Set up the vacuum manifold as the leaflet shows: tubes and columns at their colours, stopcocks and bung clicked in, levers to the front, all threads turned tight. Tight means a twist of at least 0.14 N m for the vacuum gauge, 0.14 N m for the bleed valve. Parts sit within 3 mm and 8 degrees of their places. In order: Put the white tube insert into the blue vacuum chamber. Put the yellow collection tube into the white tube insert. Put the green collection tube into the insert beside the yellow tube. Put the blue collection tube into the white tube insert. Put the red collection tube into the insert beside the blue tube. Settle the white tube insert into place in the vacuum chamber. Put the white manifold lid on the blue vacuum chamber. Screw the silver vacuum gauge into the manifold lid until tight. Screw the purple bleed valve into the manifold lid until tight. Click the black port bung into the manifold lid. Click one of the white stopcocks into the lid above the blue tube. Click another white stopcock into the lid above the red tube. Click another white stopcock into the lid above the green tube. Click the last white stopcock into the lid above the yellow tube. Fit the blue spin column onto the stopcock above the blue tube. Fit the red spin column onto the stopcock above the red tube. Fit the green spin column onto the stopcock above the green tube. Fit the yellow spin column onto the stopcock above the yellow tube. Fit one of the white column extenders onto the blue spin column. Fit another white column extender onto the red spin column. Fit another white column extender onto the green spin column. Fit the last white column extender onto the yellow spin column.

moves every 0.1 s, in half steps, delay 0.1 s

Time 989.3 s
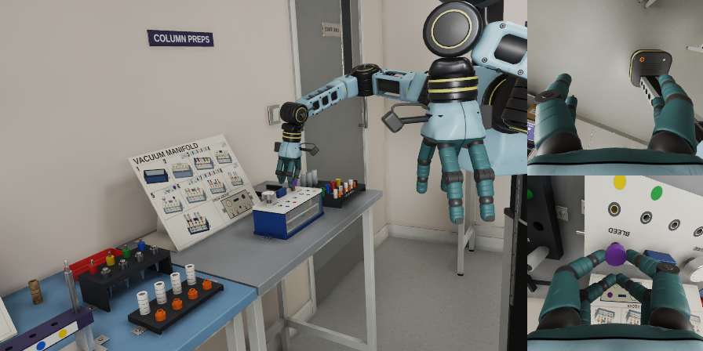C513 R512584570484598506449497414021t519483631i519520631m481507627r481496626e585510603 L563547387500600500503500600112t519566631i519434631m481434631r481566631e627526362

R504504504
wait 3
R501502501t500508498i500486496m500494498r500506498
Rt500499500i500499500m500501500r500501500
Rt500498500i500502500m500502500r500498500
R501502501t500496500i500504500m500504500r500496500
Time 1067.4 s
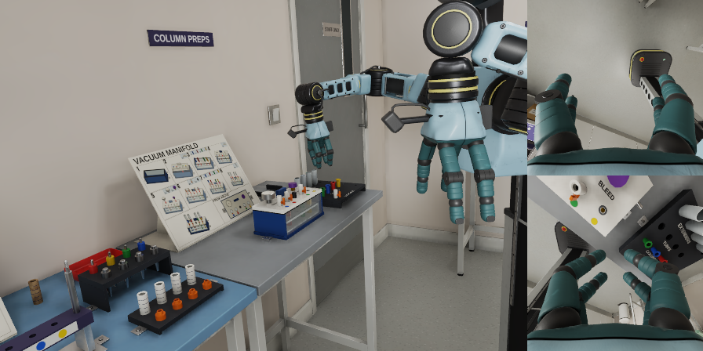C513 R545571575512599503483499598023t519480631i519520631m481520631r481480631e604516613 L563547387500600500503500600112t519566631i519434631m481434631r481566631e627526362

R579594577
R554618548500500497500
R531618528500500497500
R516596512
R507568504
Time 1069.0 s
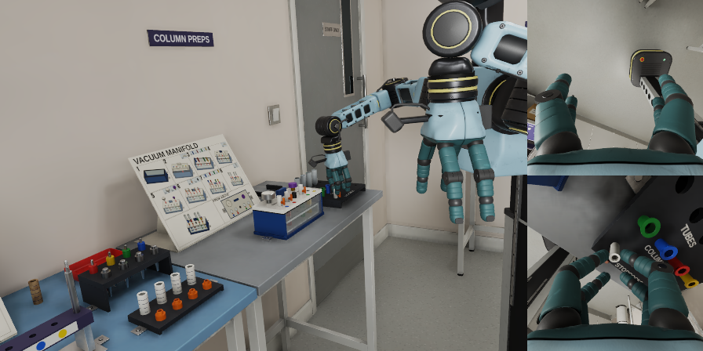C513 R557599586514599502482500598011t519486631i519513632m481513631r481486631e616525616 L563547387500600500503500600112t519566631i519434631m481434631r481566631e627526362

Rt500499500i500500499r500504500
Rt500505498i500490496m500494497r500506497
Rt500510496i500482492m500487494r500513494
Rt500514494i500478489m500483491r500517491
R501496501
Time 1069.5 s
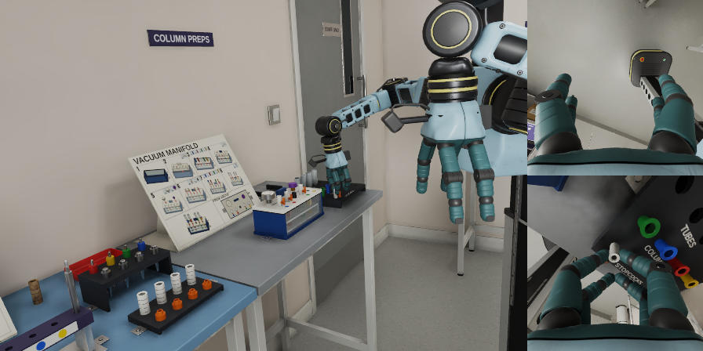C513 R556599586514599502482500598008t519487631i519511631m481505628r481494628e616525616 L563547387500600500503500600112t519566631i519434631m481434631r481566631e627526362

R501480501t500514494i500479490m500486493
R499458499
R491432489m500487493
R478416477
R452414457e440462486
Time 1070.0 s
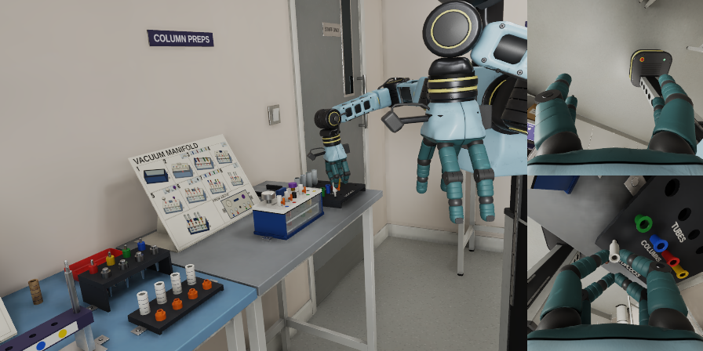C513 R555589585513599502482500598008t519487631i519511631m481505628r481494628e616523616 L563547387500600500503500600112t519566631i519434631m481434631r481566631e627526362

R430420437
R412434421
R409448416500502500500
R417468422
R431486436
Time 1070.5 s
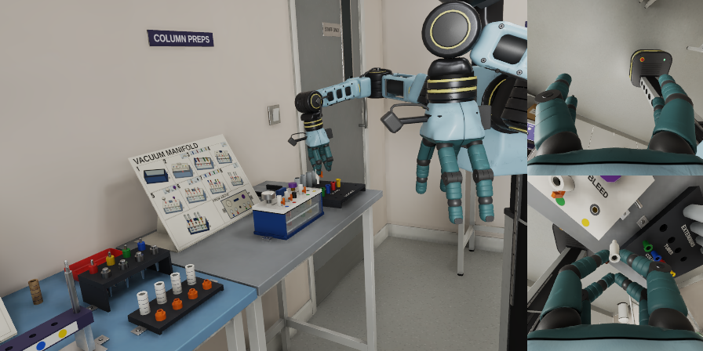C513 R537575569514599503483500598008t519487631i519511631m481505628r481494628e594513609 L563547387500600500503500600112t519566631i519434631m481434631r481566631e627526362

R457506458
R479518478
R494518495
hold
hold
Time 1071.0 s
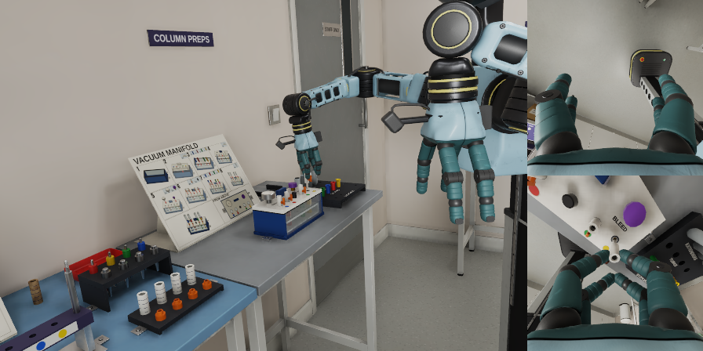C513 R531577564514599502483500599008t519487631i519511631m481505628r481494628e586513605 L563547387500600500503500600112t519566631i519434631m481434631r481566631e627526362

hold
hold
R501502501
R501508501503500500500
R501518501
R503526500
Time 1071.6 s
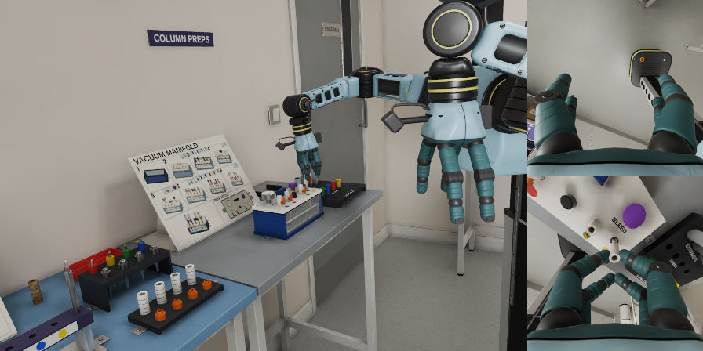C513 R531579564514599503483499598008t519487631i519511631m481505628r481494628e586513605 L563547387500600500503500600112t519566631i519434631m481434631r481566631e627526362

R504528501e497500497
R504526501
R501516501
hold
hold
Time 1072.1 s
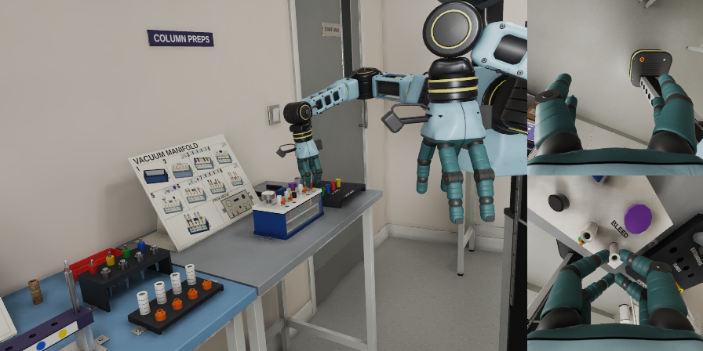C513 R531583564514599504483499598008t519488630i519511631m481505628r481494628e585513604 L563547387500600500503500600112t519566631i519434631m481434631r481566631e627526362

hold
R501502501t500520489i500469481m500478485r500523486
R501504501t500526485i500462473m500471478r500530479
R501510501i500461472m500470477r500530478
R501514501
R501518501
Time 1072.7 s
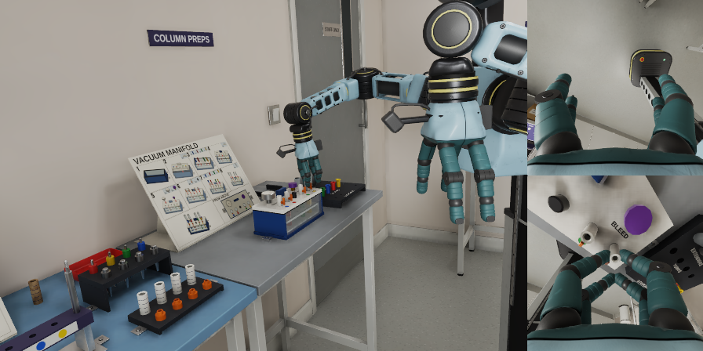C513 R531584564513599504483499598006t519489630i519511631m481504628r481495628e585513604 L563547387500600500503500600112t519566631i519434631m481434631r481566631e627526362

R503522503
R503522503
R503518503
R500510503
R500502503
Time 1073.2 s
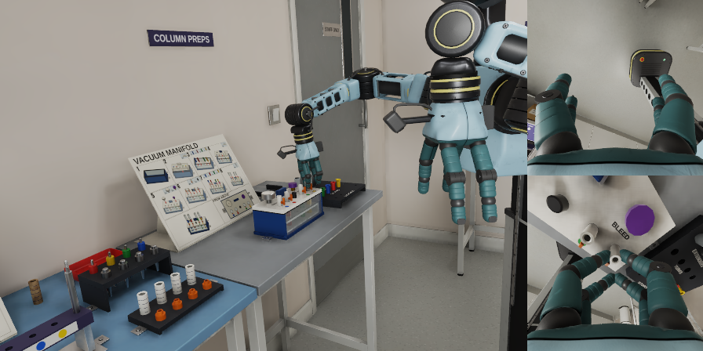C513 R531585564512599504483498599006t518489629i519512631m481504628r481495628e585514604 L564547386500600501503500600112t519566631i519434631m481434631r481566631e627526362

hold
hold
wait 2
R500504503t500513494i500478488m500483490r500516490
R500502503t500499500i500499500m500501500r500501500
Rt500498500i500502500m500502500r500498500
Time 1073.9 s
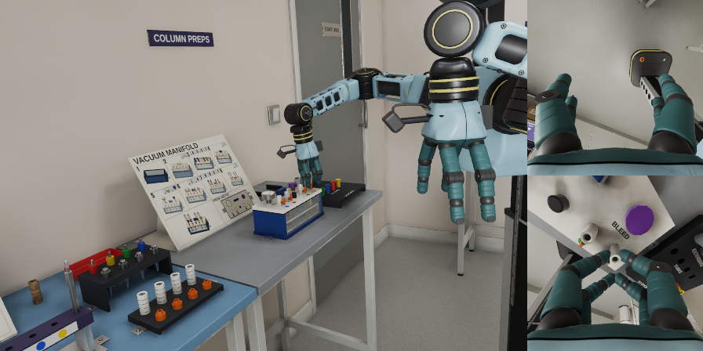C513 R531584564513599504483499598007t518488629i519512631m481505628r481494628e585514604 L563547386500600500503500600112t519566631i519434631m481434631r481566631e627526362

Rt500497500i500504500m500504500r500496500
Rt500494501i500508500m500509501r500492501
R504496501t500492501m500510502r500491502
R504474501t500495501m500509502r500491502
R506450505499504501500t500499501i500501500m500506502
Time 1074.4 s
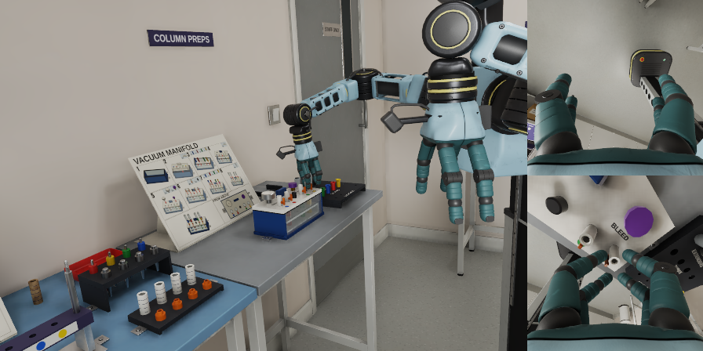C513 R531584564514599504483499598023t518480631i519520631m481515630r481486630e585513604 L563547387500600500503500600112t519566631i519434631m481434631r481566631e627526362

R517424523497510503500m500504501r500496501
R531414549499518504500t500501500
R553428585499528507500
R571454615500536508500
R581492632499542510500r500499500
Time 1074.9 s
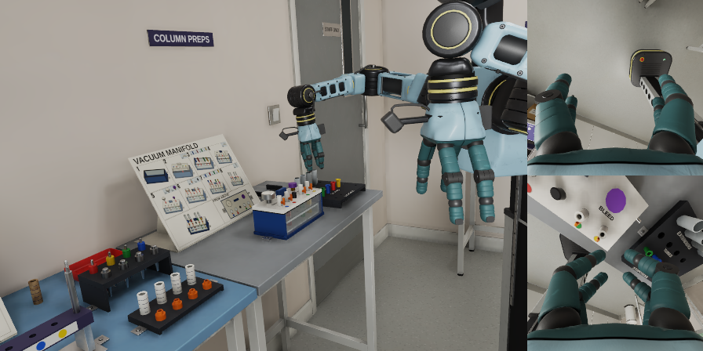C513 R536569573510600501495499600023t518480631i519520631m481519631r481481631e601514612 L563547386500600501503499600112t519566631i519434631m481434631r481566631e627526362

R579528630499542510500
R568574610500540508500
R551610584503536508500
R534630552505532507500
R520630529503526506500
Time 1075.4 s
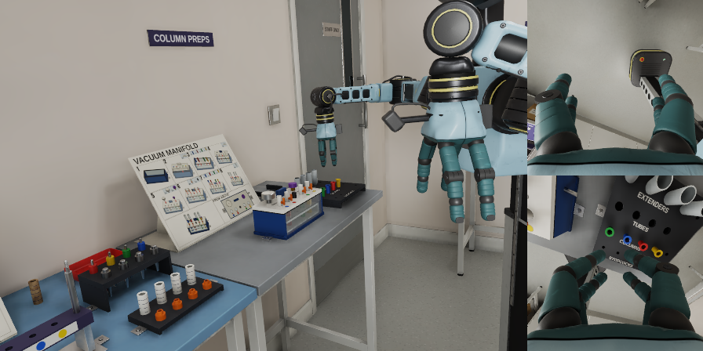C513 R550581597502600499524501597023t518480631i519520631m481520631r481480631e624526617 L563547387500600500503500600112t519566631i519434631m481434631r481566631e627526362

R511604512502516504500
R507572504
R504540501
R504516501501502501500
R503504500
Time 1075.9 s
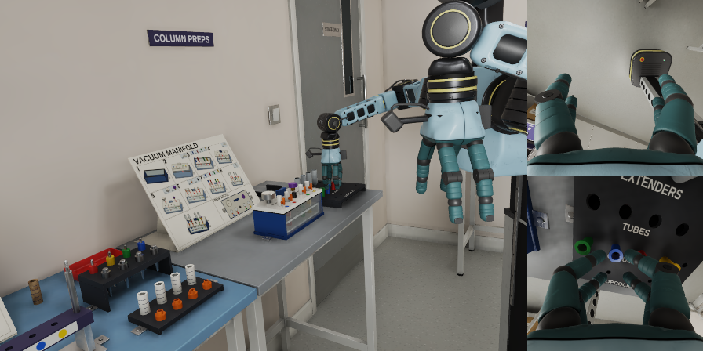C513 R552599599500600499533500594023t518480631i519520631m481520631r481480631e625527617 L563547387500600500503500600112t519566631i519434631m481434631r481566631e627526362

hold
hold
Rt500505500i500494500m500495500r500505500
R503502500
Rt500505500i500494500m500495500
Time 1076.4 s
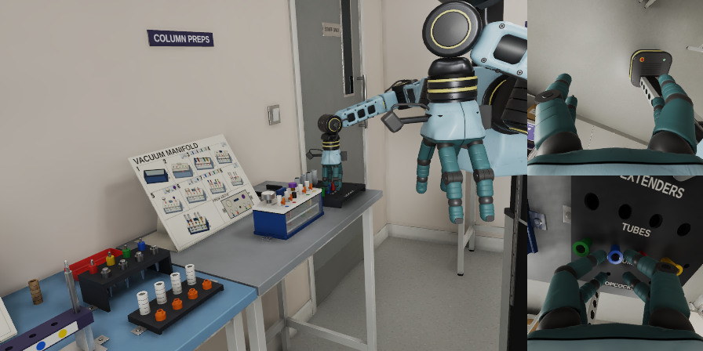C513 R552599599500600500534500594016t518484631i519516631m481517631r481483631e625527617 L563547387500600500503500600112t519566631i519434631m481434631r481566631e627526362

Rt500505500i500494500m500495500r500505500
Rt500505500i500495500m500495500r500505500
Rt500499500i500499499m500496500
R501500501t500503499i500494498m500497499r500503499
R501496501t500507497i500487495m500491496r500508497
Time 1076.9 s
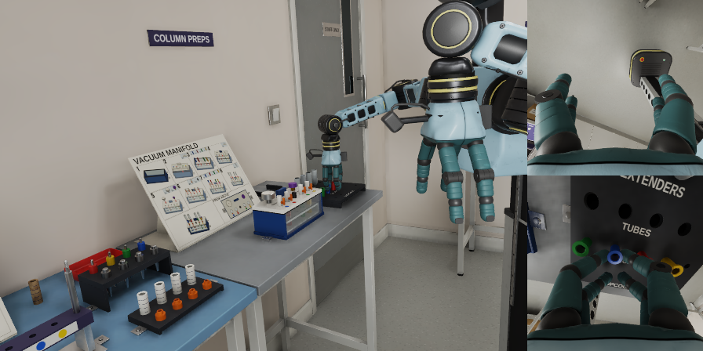C513 R552600599500600500534500594011t518486631i519513632m481511631r481489631e625527617 L563547387500600500503500600112t519566631i519434631m481434631r481566631e627526362

R503476500500498500500t500512495i500482492m500486493r500514493
R500450497t500513494i500481491m500486493r500513493
R492416482500494500500i500481491r500511494
R480394463500488500500t500512495
R460392434500484500500
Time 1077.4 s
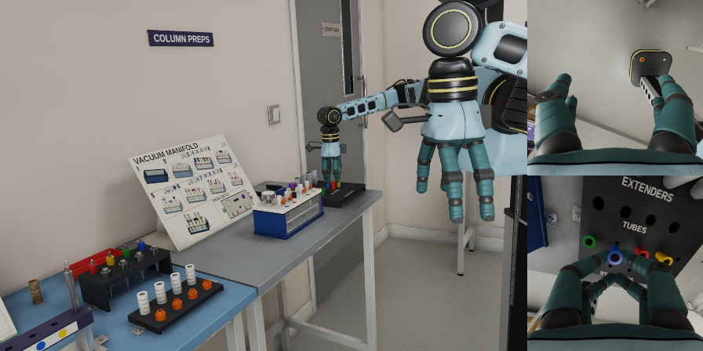C513 R551588597500600500531500595008t518488630i519512631m481505629r481494628e625526617 L563547387500600500503500600112t519566631i519434631m481434631r481566631e627526362

R443406408500482500500
R430430386500478500500e389444480
R426450376500476500500
R423464374500478500500
R421476370500480500500
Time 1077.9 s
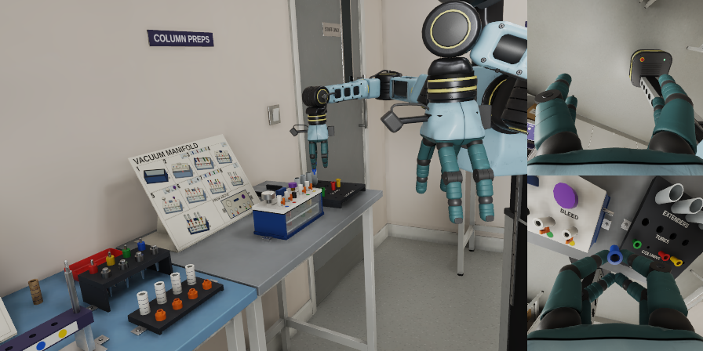C513 R536572574500600501515499599008t518488630i519512631m481505629r481494628e602515613 L563547387500600500503500600112t519566631i519434631m481434631r481566631e627526362

R421482367499482501500
R421486367499482501500
R421490367499478501500e389472405
R422494368499476501500e397480396
R427502378497480503500e411488396
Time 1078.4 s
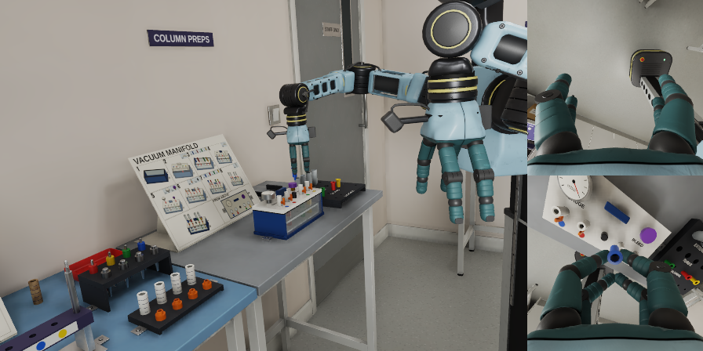C513 R518570546501600501500499600008t518488630i519512631m481505629r481494628e576508594 L563547387500600500503500600112t519566631i519434631m481434631r481566631e627526362

R438510393497488503500
R456518426497494503500
R475524459497496503500
R491518486
hold
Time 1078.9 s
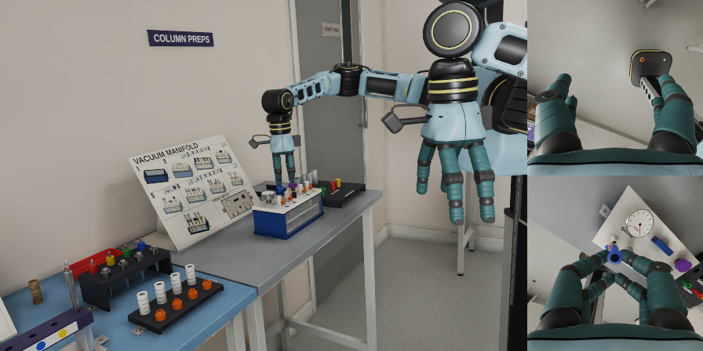C513 R509573530501600500494500600008t518488630i519512631m481505629r481494628e565509581 L563547386500600500503500600112t519566631i519434631m481434631r481566631e627526362

hold
R501500501
hold
hold
R502500504503500503500
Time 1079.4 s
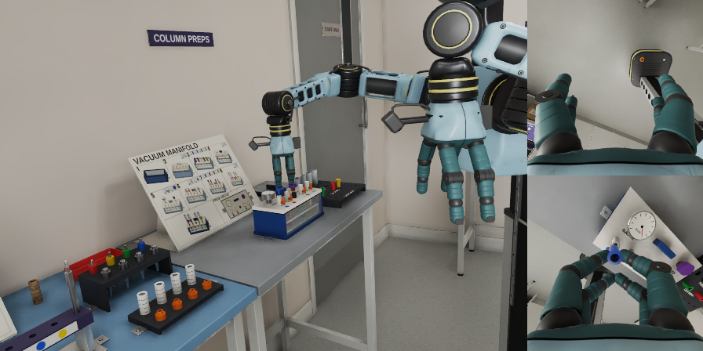C513 R508573530500600500494500600008t518488630i519512631m481505629r481494628e565509581 L563547386500600500503500600112t519566631i519434631m481434631r481566631e627526362

R500502506506500505500
R502504504
R501506501
R501510501
R501516501
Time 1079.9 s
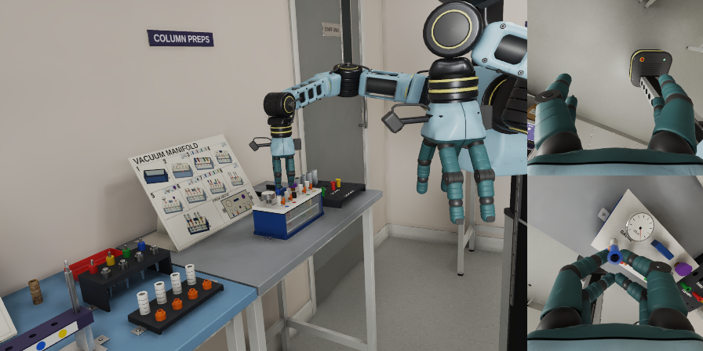C513 R508575530498600503494497600008t518488630i519512631m481505629r481494628e565509581 L563547386500600500503500600112t519566631i519434631m481434631r481566631e627526362

R503518503
R503516503
R503510503
hold
hold
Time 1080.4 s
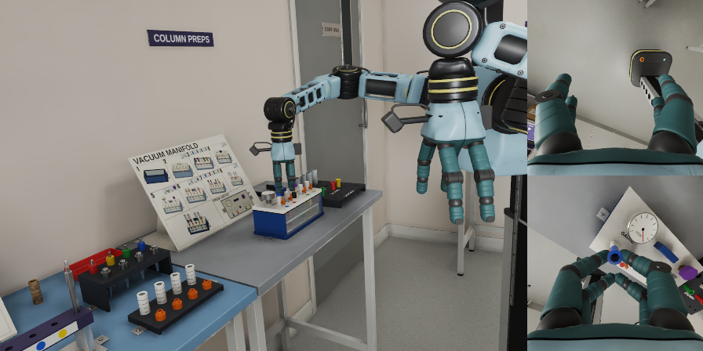C513 R508578530498600503494497600008t518488630i519512631m481505629r481494628e565510581 L563547386500600500503500600112t519566631i519434631m481434631r481566631e627526362

Rt500509497i500485493m500492496r500508496
R500498503t500503499i500495498m500497499r500503499
Rt500499500i500501500m500501500r500499500
Rt500497500i500503500m500503500r500497500
Rt500495500i500505500m500505500r500495500
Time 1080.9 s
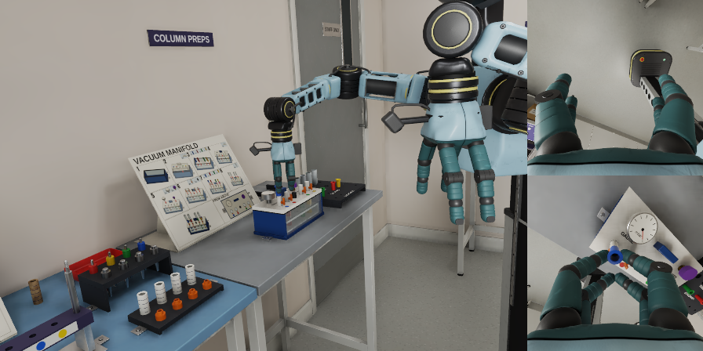C513 R508577531498600503494497600012t518486631i519514632m481507629r481492629e565510581 L563547386500600500503500600112t519566631i519434631m481434631r481566631e627526362

Rt500493500i500508499m500510501r500491501
Rt500496500i500506500m500510502r500491502
R503496503i500503500m500508502r500493502
R503480503m500505501r500495501
R506462505
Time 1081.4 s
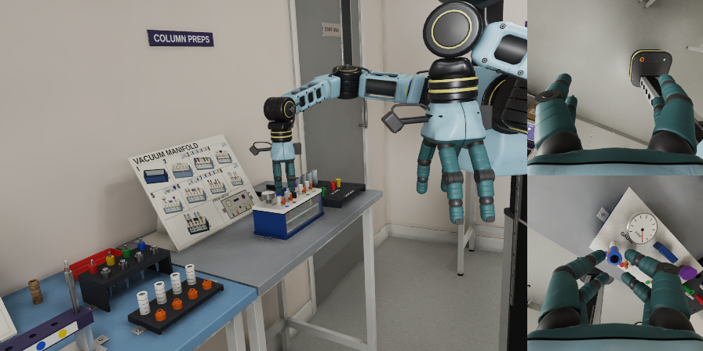C513 R508577531498600503494497600024t518480631i519520631m481518631r481482631e565510581 L563547386500600500503500600112t519566631i519434631m481434631r481566631e627526362

R521456519500502500500
R543464536500504500500m500501500
R573484566499512499500
R598502591499518499500
R616518607497522497500
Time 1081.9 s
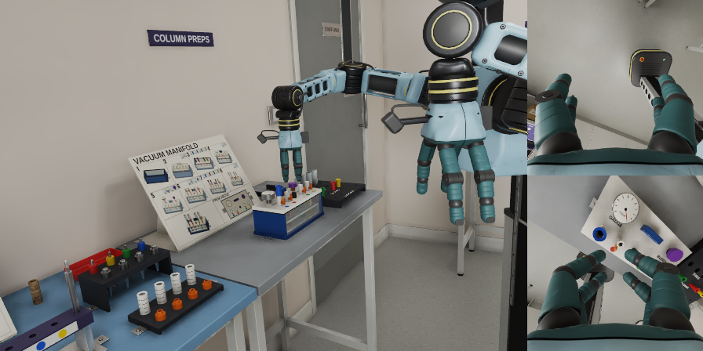C513 R518571540497600502499498600024t518480631i519520631m481520631r481480631e574507593 L563547386500600501503499600112t519566631i519434631m481434631r481566631e627526362

R621526614498522496500
R617532619498520496500
R608534622500518497500
R599538629500518497500
R588538636500518497500
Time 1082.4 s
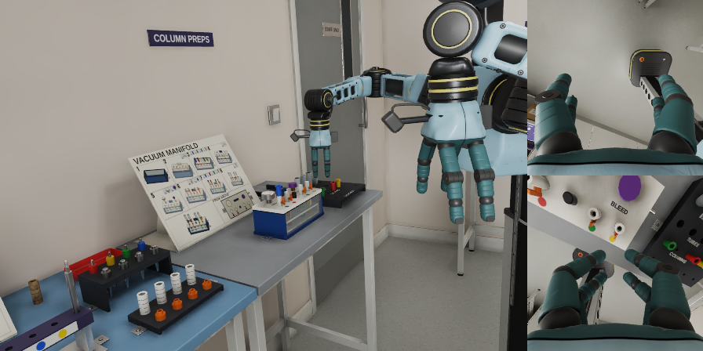C513 R542577565498600501514499599024t518480631i519520631m481520631r481480631e603517613 L563547387500600501503499600112t519566631i519434631m481434631r481566631e627526362

R574540645500518497500
R560540651501518496500
R550546653501520496500e606548502
R542552648500522497500e588542495
R533562619500518497500
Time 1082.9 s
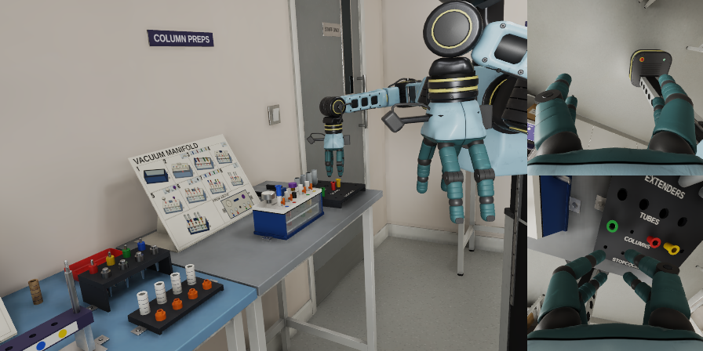C513 R555586597499600499528501596024t518480631i519520631m481520631r481480631e629528617 L563547387500600500503500600112t519566631i519434631m481434631r481566631e627526362

R523568585501512499500
R514564547
R508554521
R505534507
hold
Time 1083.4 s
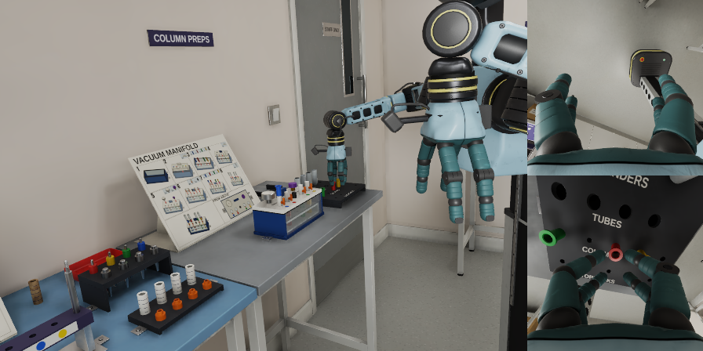C513 R558599608500600500533500594024t518480631i519520631m481520631r481480631e633530616 L563547387500600500503500600112t519566631i519434631m481434631r481566631e627526362

hold
hold
R503500500t500504500i500494499m500496500r500504500
R503502500i500494499
Rt500504500i500495500m500496500r500504500
Rt500504500i500496500m500496500r500504500
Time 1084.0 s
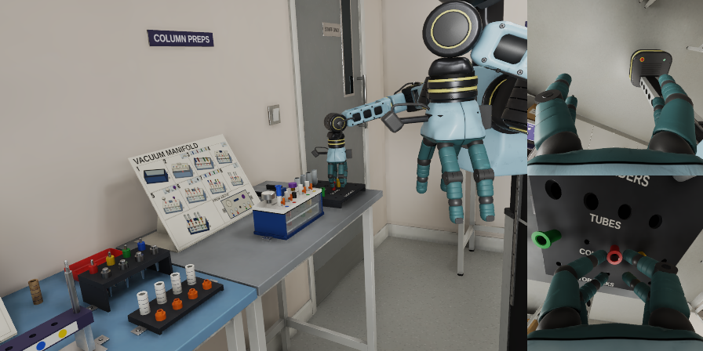C513 R558600608500600500533500594016t518484631i519516631m481517631r481483631e633530616 L563547387500600500503500600112t519566631i519434631m481434631r481566631e627526362

Rt500504500i500496500m500496500r500504500
Rt500504500i500495500m500496500r500504500
Rt500499500i500501500m500496500r500504500
R501494499t500502499i500496498m500497499r500502499
R501476499t500507497i500489495m500492496r500508496
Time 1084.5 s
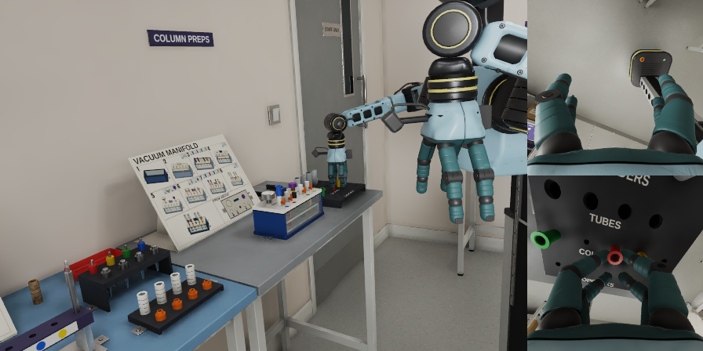C513 R558600608500600500533500594012t518486631i519514631m481511631r481489631e633530616 L563547387500600500503500600112t519566631i519434631m481434631r481566631e627526362

R500448497500498500500t500511495i500483492m500486493r500513493
R491416483500494500500t500512495i500483492m500487493r500513493
R480392463500490500500r500510496
R460392434500486500500i500483493m500491496
R443404408500482500500t500510496
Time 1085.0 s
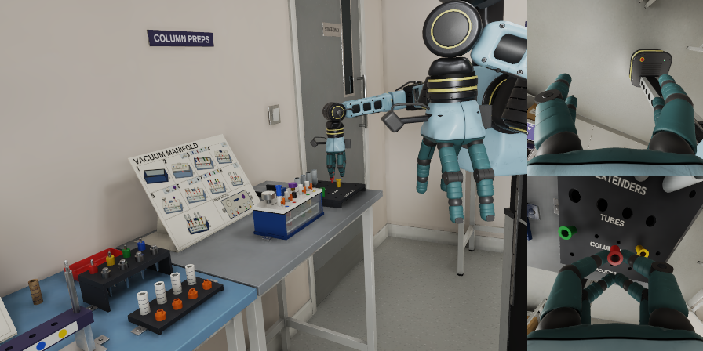C513 R556585604499600500529500596008t518488630i519512630m481505628r481494628e630528616 L563547387500600500503500600112t519566631i519434631m481434631r481566631e627526362

R432430387501478499500
R424450375500478500500
R421466370499478499500e371440476
R419476368497480500500e372436463
R419482368499482501500e370440447
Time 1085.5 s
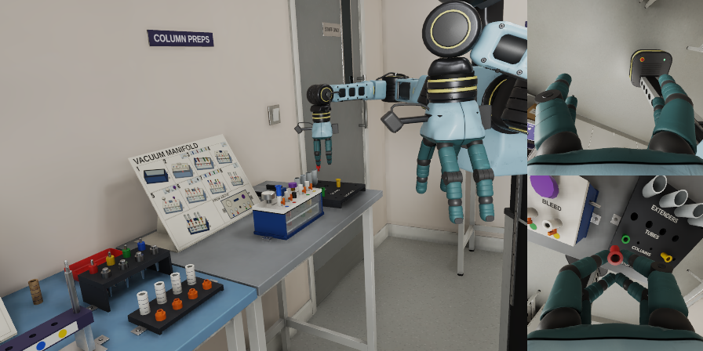C513 R540572580500600501514499599008t518488630i519512631m481506628r481494628e605516614 L563547387500600500503500600112t519566631i519434631m481434631r481566631e627526362

R421486367499482501500e373450434
R419490365499478501500e377460421
R421494367499476501500e386466411
R426502376497480503500
R435508393
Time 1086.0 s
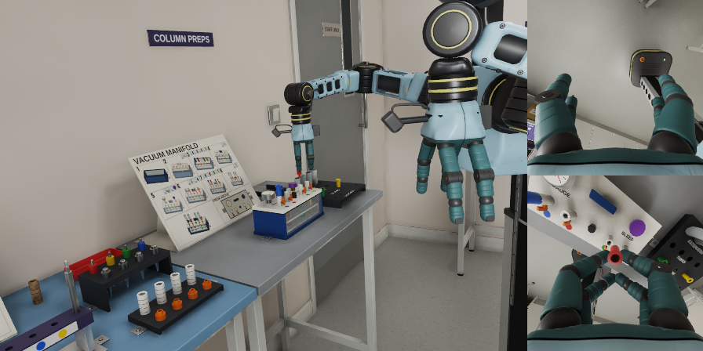C513 R522570551501600501499499600008t518488630i519512631m481506628r481494628e578507597 L563547387500600500503500600112t519566631i519434631m481434631r481566631e627526362

R456518426497494503500
R475524459
R492520485
hold
hold
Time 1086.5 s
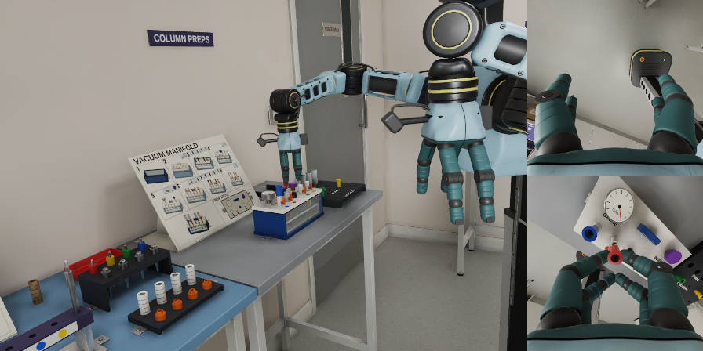C513 R514573539501600500495500600008t518488630i519512631m481506628r481494628e571508589 L563547386500600500503500600112t519566631i519434631m481434631r481566631e627526362

hold
hold
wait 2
R502498504
hold
hold
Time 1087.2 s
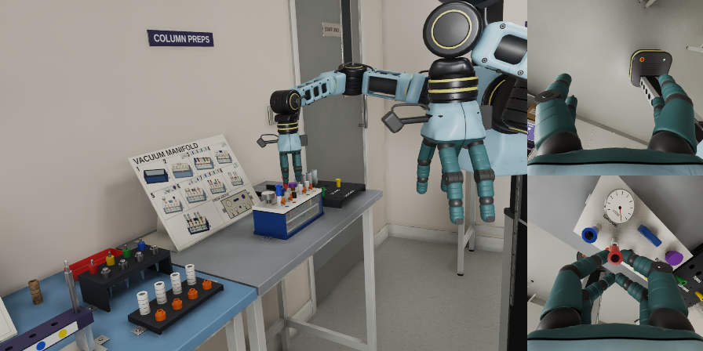C513 R514573539500600500495500600008t518488630i519512631m481506628r481494628e571508589 L563547387500600500503500600112t519566631i519434631m481434631r481566631e627526362

hold
R503504503503500503500
R504510501504500504500
R504516501
R504520501
R503520503
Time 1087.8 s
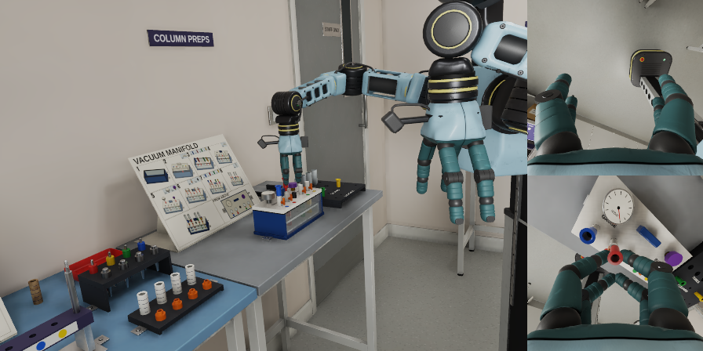C513 R514575539498600502495498600008t518488630i519512631m481506628r481494628e571509589 L563547386500600500503500600112t519566631i519434631m481434631r481566631e627526362

R503518503
R501512501500500500500
hold
hold
hold
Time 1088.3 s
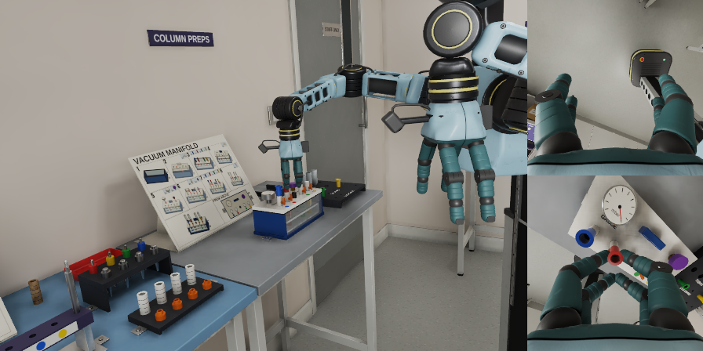C513 R514578539498600502495498600008t518488630i519512631m481506628r481494628e571510589 L563547386500600500503500600112t519566631i519434631m481434631r481566631e627526362

Rt500507497i500487494m500493496r500507496
R503500503t500502499i500495498m500497499r500502499
Rt500499500i500501500m500501500r500499500
Rt500497500i500503500m500503500r500497500
Rt500496500i500505500m500505500r500495500
Rt500493500i500507500m500509501r500491501
Rt500496501i500505500m500509502r500491502
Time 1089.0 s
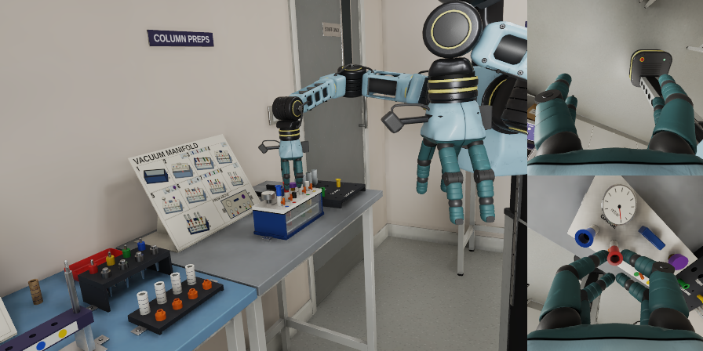C513 R514578539498600502495498600016t518484630i519516631m481510629r481490628e571510589 L563547387500600500503500600112t519566631i519434631m481434631r481566631e627526362

R501496501m500508502r500492502
R501478501
R503458506m500503501r500497501
R515442522500498500500
R529440545
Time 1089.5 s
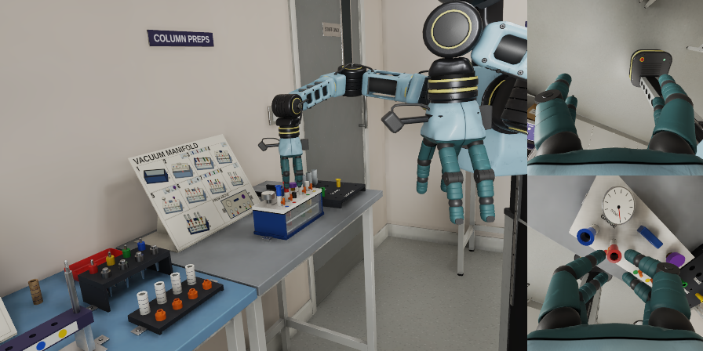C513 R514574539498600502495498600023t518480631i519520631m481519631r481481631e572508590 L563547386500600500503500600112t519566631i519434631m481434631r481566631e627526362

R547450580500496500500r500499500
R564464609499494499500m500501500
R573478628499494499500e601512585
R579490633500494497500
R581502635500494497500
